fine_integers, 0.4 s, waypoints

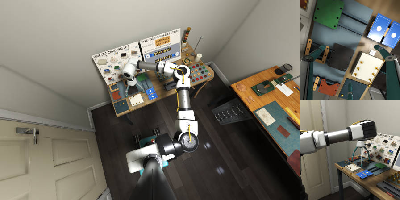R 582 -17 61, 0 0 -100, -100 3 0, 175, tips 0 -96 200, 83 48 200, -84 49 200. Camera 106 -22 969, 34 -11 -93, -30 -95 0
58170,-1673,6112,21834,-22558,-71,17490,0,-9647,19974,8321,4800,19984,-8357,4858,19985

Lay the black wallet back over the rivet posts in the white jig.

61836,-3720,4754,17095,-26389,-29,17490,0,-9642,19979,8317,4789,19991,-8345,4859,19992
